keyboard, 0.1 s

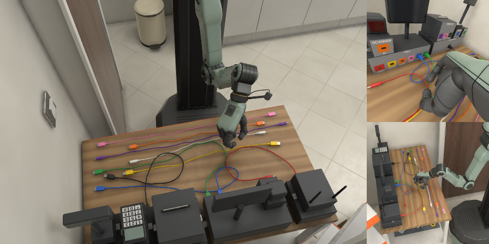R 189 1020 571, 24 93 -28, -71 -3 -70, 8, tips 22 37 129, 23 76 131, 8 52 89, -13 49 80. Base. Camera 1108, -1 84 55, 100 2 0

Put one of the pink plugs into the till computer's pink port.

> d9 r1 w13 q4
